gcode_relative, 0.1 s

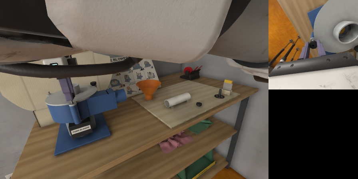R 613 354 218, -1 -1 -100, 98 -18 -1, 25. Base. Camera 186 326 362, 84 -40 -36, -46 -88 -9

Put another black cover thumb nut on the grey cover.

G91 G1 X0.0 Y0.0 Z-2.1 A0.0 B0.0 C0.0 S0.0
